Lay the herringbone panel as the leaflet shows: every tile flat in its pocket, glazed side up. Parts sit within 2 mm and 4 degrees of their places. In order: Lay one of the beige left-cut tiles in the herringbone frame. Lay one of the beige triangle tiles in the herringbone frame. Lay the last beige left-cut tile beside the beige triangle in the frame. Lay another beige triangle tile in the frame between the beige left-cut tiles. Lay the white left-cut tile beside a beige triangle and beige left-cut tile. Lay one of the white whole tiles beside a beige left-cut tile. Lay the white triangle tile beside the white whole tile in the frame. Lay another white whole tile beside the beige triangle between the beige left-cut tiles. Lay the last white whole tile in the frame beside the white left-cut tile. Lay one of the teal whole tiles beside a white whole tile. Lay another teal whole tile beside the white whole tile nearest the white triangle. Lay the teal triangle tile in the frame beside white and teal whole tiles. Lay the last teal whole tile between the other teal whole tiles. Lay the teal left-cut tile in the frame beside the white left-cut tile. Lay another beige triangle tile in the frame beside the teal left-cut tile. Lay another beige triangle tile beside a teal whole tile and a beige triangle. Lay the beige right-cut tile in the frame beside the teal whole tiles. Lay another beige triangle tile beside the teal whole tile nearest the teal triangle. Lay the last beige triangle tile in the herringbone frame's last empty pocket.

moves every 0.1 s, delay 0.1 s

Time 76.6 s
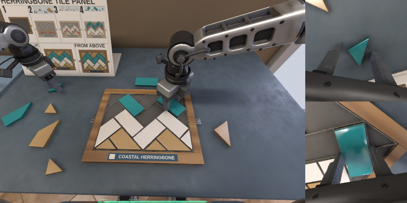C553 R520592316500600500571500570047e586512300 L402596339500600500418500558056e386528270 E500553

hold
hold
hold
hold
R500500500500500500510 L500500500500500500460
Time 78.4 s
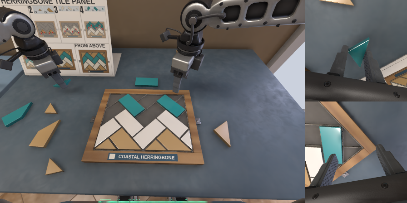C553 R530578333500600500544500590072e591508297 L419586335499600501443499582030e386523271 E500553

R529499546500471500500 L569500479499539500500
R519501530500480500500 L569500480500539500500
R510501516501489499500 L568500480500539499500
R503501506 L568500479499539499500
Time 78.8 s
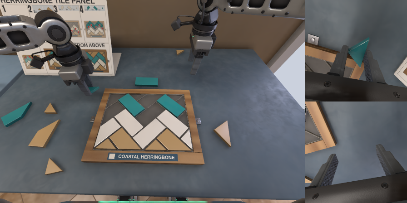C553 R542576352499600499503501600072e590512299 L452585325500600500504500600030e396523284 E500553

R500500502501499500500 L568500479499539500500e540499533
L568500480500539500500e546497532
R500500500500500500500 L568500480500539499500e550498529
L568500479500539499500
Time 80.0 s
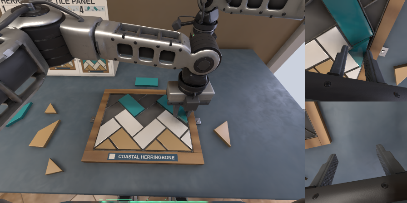C553 R543576353500600500501500600072e590512299 L528588303499600499600501501030e457525305 E500553

hold
hold
L499500500
hold
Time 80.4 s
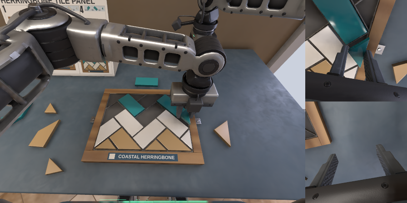C553 R543576353500600500501500600072e590512299 L530588302500600499600500498030e458526305 E500553

L499502500
L499505500
L499507500
L499507500
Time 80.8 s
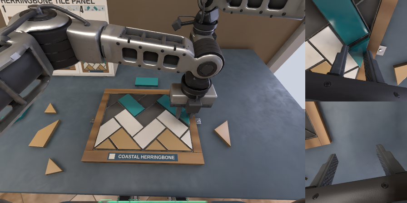C553 R543576353500600500501500600072e590512299 L529590302500600499600500499030e458526305 E500553

L500505500
L500503500
hold
hold
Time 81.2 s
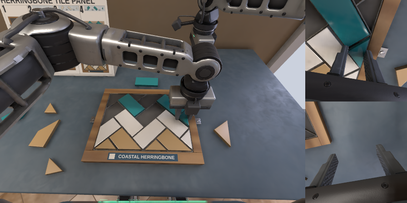C553 R543576353500600500501500600072e590512299 L529591302500600499600500499030e458527305 E500553

hold
hold
hold
L500500499
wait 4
L501500501
hold
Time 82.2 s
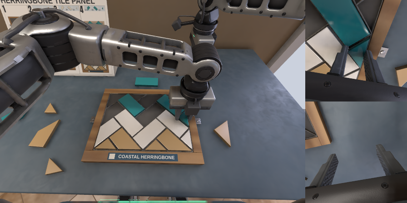C553 R543576353500600500501500600072e590512299 L529592302500600499600500499030e458527305 E500553

L500500500500501500510
L500500500
hold
hold
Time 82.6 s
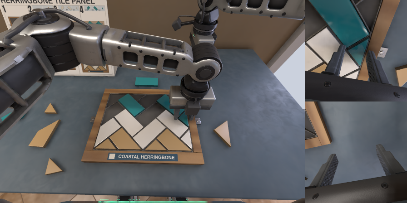C553 R543576353500600500501500600072e590512299 L529592302500600499600500498040e458527305 E500553

hold
L500497500
L499493500
R496500500 L497488500500498500500
R490500500 L491485500500495500531
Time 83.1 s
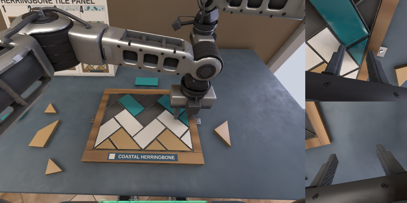C553 R543576353500600500501500600072e590512299 L529590302500600499600500498040e458527305 E500553

R475500499 L476488501501489500500
R460500499500501500500 L460495501500482500500
R447501498 L446499501500475500500
R440504498500502500500 L437500501500471500500e438495493
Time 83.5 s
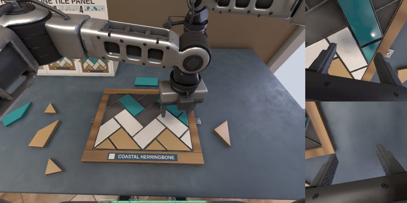C553 R533576353500600500501500600072e583512302 L520586302500600500599500514071e448524305 E500553

R437512497 L433500501500470501500
R438519498500501500500 L432500501499469501500
R444524498500501500500 L432500501499469501500
R453524498 L432500501500469501500
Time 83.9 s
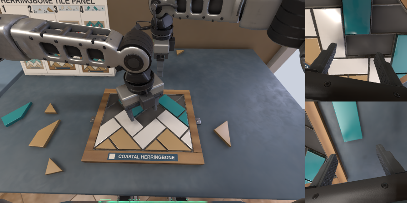C553 R504582351500600499503501600072e556518306 L489586303501600500581500559071e414523297 E500553

R469518499 L432500501500469501500e441498459
R484510500 L432501501500469500500e445497452
R495504500 L433501501499469500500
R499501500 L433500501500469501500
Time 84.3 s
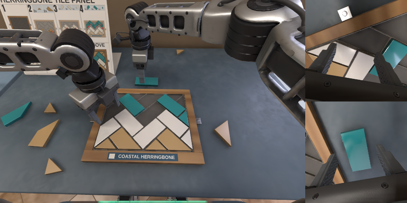C553 R493588351500600499504501600072e547522305 L464585303501600500552499586071e395522282 E500553

L432500501500469501500
L432500501500469501500
R500500500500501500500 L432500501499469501500
L433500501499470501500
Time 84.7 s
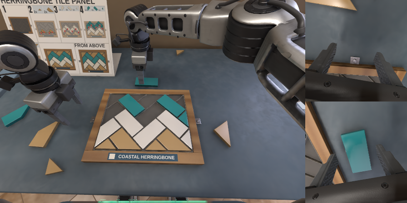C553 R492589351500600500504500600072e547522305 L432586303500600500502500600071e377524252 E500553

L433500501500470501500
L433500501500469501500
L433500501500469501500
L434501501500470500500
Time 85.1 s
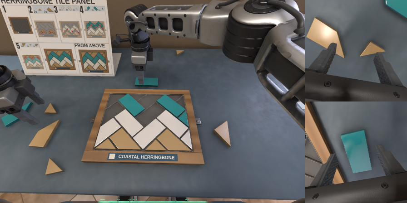C553 R492589351500600500505500600072e547522305 L403586303500600500458500591071e374525236 E500553

L441504501500473500500
L450507501500477501500
L467507501500485501500
L483505501500492501500
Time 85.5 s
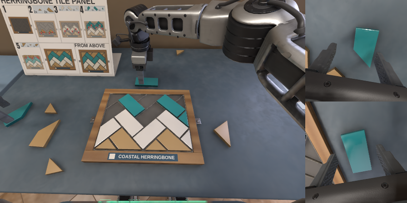C553 R492589351500600500505500600072e547522305 L379588303500600499428501569071e374525232 E500553

L494503501
hold
hold
hold
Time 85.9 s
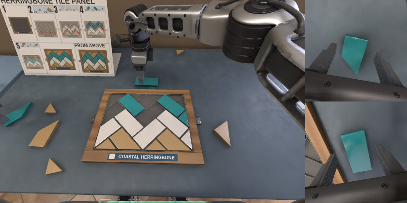C553 R492589351500600500505500600072e547522305 L377589303500600499425500566071e374525232 E500553

hold
hold
hold
L501500501
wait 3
R504504500
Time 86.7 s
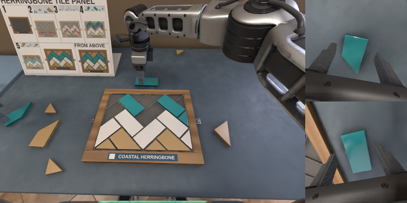C553 R492589351500600500505500600072e547522305 L377589304500600499425500566071e374525232 E500553

R508508500
R510512500
R508513499501499501500
R505511499
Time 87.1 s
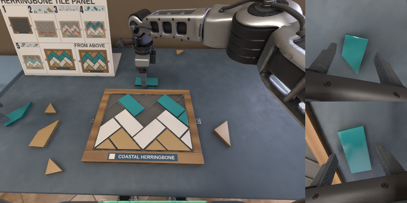C553 R495592351500600500505500600072e550523306 L377589304500600499425500566071e374525232 E500553

R503509500500500500500
R501506500
R500504500500500500460
R500501500500500500460
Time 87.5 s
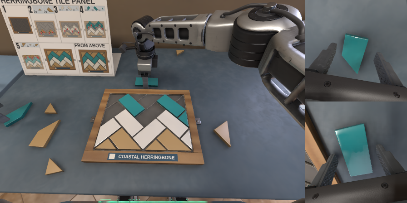C553 R497596351500600500504500600072e551525306 L377589304500600499425500566071e374525232 E500553

R500500500500500500460
R500500500500500500490
R500499500500500500490
R500496500500500500490
R500492500
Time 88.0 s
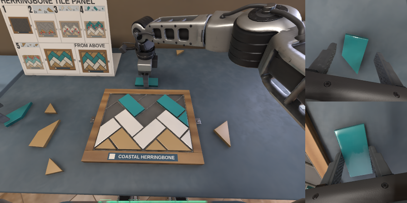C553 R497596350500600500504500600047e551525306 L377589304500600499425500566071e374525232 E500553

R501484495500497500500
R501477488500493500500
R503478471500484500500
R505483454500475500500e532477498
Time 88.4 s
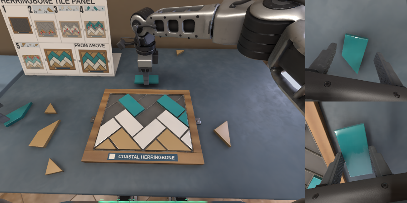C553 R497588344500600501492499600047e557519306 L377589303500600499425500566071e374525232 E500553

R507491439500467500500e533481497
R508497431499463499500e529486496
R508503434499465499500e520494497
R507507444499470500500e513498498
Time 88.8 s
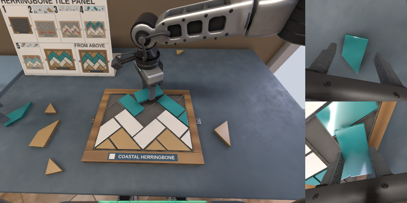C553 R501586318500600501446499584047e569513305 L377589304500600499425500566071e374525232 E500553

R504507463499480500500e507500499 L500500500
R502505480499489500500e501501500
R501503492e499502500
hold
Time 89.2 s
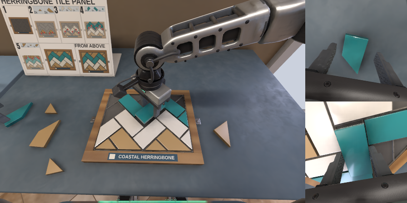C553 R502588307499600500430499571047e571513305 L377589304500600499425500566071e374525232 E500553

hold
hold
R500503501 L502504502
R499506501 L505508504
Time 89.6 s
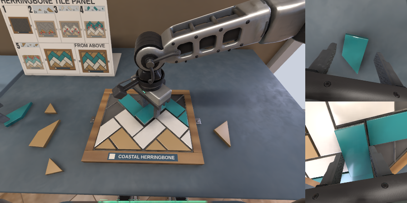C553 R502589307499600500430499571047e571513305 L377589304500600499425500566071e374525233 E500553

R499507501 L506512504501500499500
R500506500 L506512503
R500505500 L504511502
R500503500 L502509502
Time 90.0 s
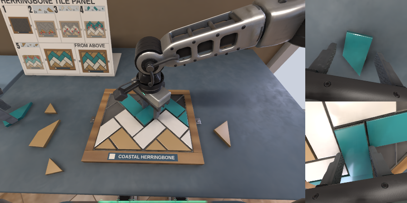C553 R502591308499600500430499571047e571515305 L380594305500600500425500566071e374525234 E500553

R500502500 L500506501
L500503500
hold
L500501500
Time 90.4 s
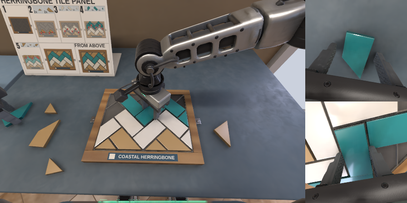C553 R502592308499600500430499571047e571515305 L380596306500600500425500566071e374526235 E500553

hold
L500500500
R500500500500500500510 L500500500500500500460
R500500500500500500509 L500500500500500500460
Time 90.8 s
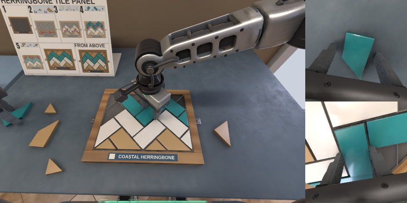C553 R502592308499600500430499571051e571515305 L380596305500600500425500566060e374526235 E500553

L500500500500500500460
L500500500500500500490
R500499500 L500499500500500500490
R500496500 L500496500500500500490
R501493500 L500492500
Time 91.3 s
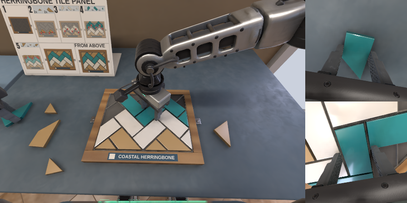C553 R502592308499600500430499571056e571515305 L380596305500600500425500566047e374526235 E500553

R503488499499499500500 L503484500500503500500
R508484497499497501515 L507478500500507500500
R521487494497494503500 L516478501500516500500
R535494490495490505500 L524483502500525500500
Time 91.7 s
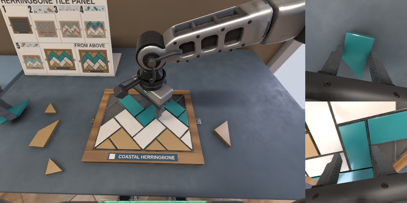C553 R503587307499600499429500570058e574513304 L381590305500600500428500570047e374525234 E500553

R547499486492487506500 L533491502500533501500
R554500483490485506500e561506473 L537497502500538500500
R557500483490484506500 L538500501500540500500
R557500483490483506500 L538500502500541500500e501498515
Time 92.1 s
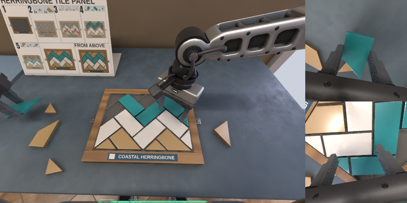C553 R522586302492599488417500556071e596515296 L394585306500600500466500594047e374525237 E500553

R558500482489483505500 L539500502500541500500
R557501482488483504500 L539500502500540500500
R551502484489485503500 L539500502500540500500
R543503487491487502500 L538500502500540500500
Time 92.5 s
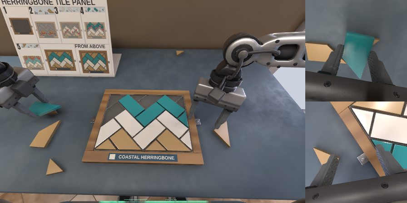C553 R549586294489594469405499532071e619520277 L412586307500600500532500595047e376526247 E500553

R529503491494491501500 L538500501500540499500
R516503496496496500500 L538500502500540499500
R506502499 L539500502500540500500
R502501500 L539500502500540500500
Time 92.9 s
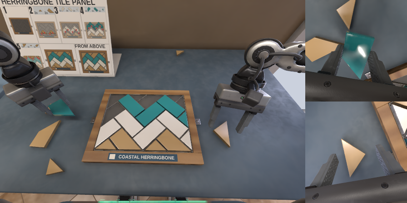C553 R559587291491591460402500522071e622522272 L428586308500600500580500560047e379527258 E500553

L538499502500540500500
L538499502500540500500
L539500502500540500500
L539500501500540499500
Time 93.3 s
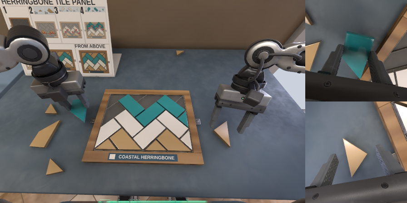C553 R559588290491591460402500522071e622522272 L445586309500600500600500505047e386529271 E500553

L538500501500540499500
L537500502500540499500
R500500500500499500500 L534503502500536500500
L529506501500530500500
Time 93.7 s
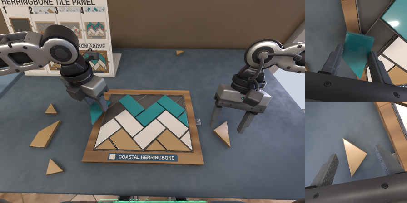C553 R559588291491591460402500522071e622522272 L461586310501600500586499448047e396531283 E500553

L519506500500520500500
L510504501500510499500
Le504469506
Re499500500 L500501500500501500500e502468504
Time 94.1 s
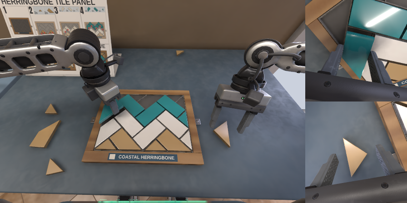C553 R559588291491591460402500521071e622522272 L468589310500600499570499429047e400532287 E500553

hold
hold
hold
L500500500
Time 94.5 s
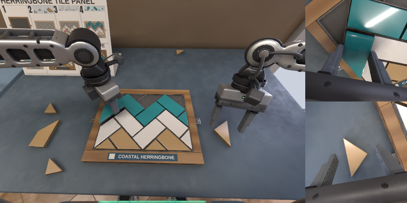C553 R559587291491591460402500521071e622521273 L468588310500600499570499428047e400523287 E500553

R500500500
R500503500 L500501500
R501507500 L500504501
R502512500 L500506501
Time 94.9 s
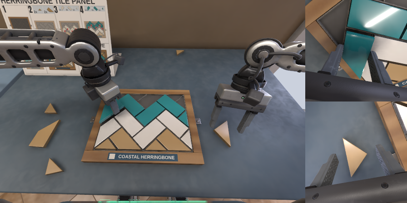C553 R559588291491591460402500521071e622521273 L468589310501600499570499428047e400523287 E500553

R502514500501501500500 L500507501
R501513500 L500506500
R500511499 L500504500
R500509500 L500502500
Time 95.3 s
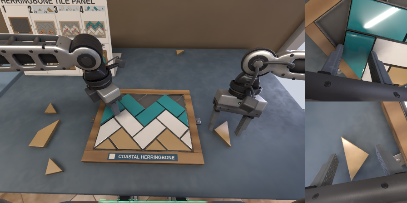C553 R560594290491592461402500522071e622523273 L468592311500600499570499428047e400525288 E500553

R500506500
R500503500
hold
hold
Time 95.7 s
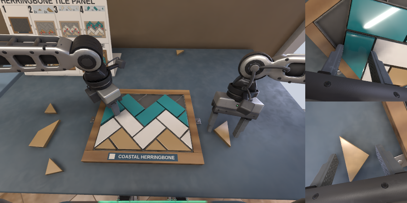C553 R560595290491592461402500522071e622524273 L468592311500600499570499428047e400525288 E500553

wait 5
R500500500500500500460 L500500500500500500510
R500500500500500500460 L500500500500500500509
R500500500500500500460
R500500500500500500490
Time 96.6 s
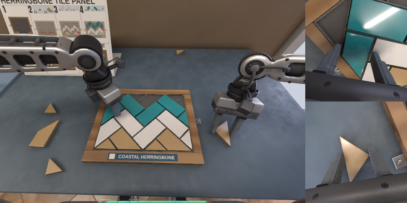C553 R560595290491592461402500522045e622524273 L468592311500600499570499428056e400525288 E500553

R500498500500500500490 L500499499
R500495500500500500490 L500495499
R498488501 L498490500500499500500
R494481502500501500500 L496486501500497500500
R482479506499503500500 L487486501500491500500
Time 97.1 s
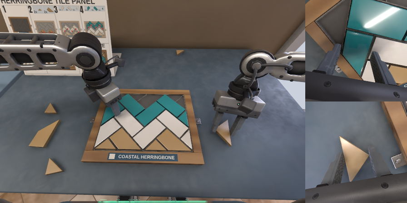C553 R560593291491592461402500522045e622523273 L468590311500600500570499429056e400524287 E500553

R466483513499506500500e479490527 L475492502500483500500
R450490519500508500500e468491538 L463497503500474500500
R440496522500510500500e461495541 L453499504500467500500
R435499523500512500500 L449500504500464501500
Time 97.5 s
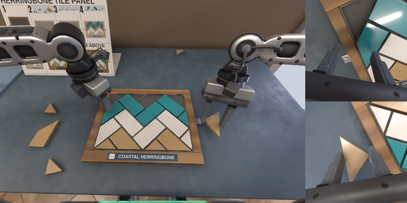C553 R546586296488591461404500529045e614520282 L458586311501600500585499447056e393523280 E500553

R433500524500512500500 L448501504500463501500
R433500525501512501500 L448500504500462500500
R433500525501512501500 L447500504500462500500
R433500525501512501500e444502522 L448500504500463501500e485498469
